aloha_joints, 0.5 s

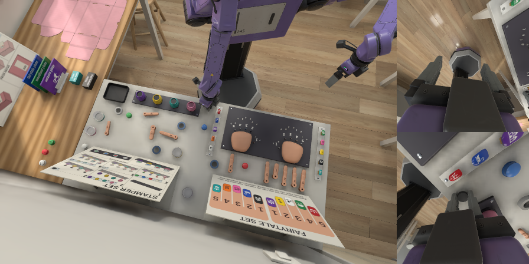R joints 152 -15 -3 131 -150 30 98, 379 -237 17, 0 0 -100, 71 -70 0, 25. L joints 155 72 37 124 74 108 -148, 400 308 165, 0 0 -100, 40 -92 0, 94. Torso joints 649. Base. Camera 793 -324 984, -29 2 -96, 14 99 -3
[2.698, 1.259, 0.638, 2.162, 1.297, 1.891, -2.586, 1.00, 2.653, -0.270, -0.051, 2.287, -2.624, 0.515, 1.704, 0.27, 0.649, 0.000, 0.000, 0.000]

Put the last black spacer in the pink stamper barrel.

[2.695, 1.256, 0.639, 2.161, 1.299, 1.888, -2.585, 1.00, 2.832, -0.325, -0.203, 2.314, -2.723, 0.773, 2.010, 0.17, 0.649, 0.000, 0.000, 0.000]
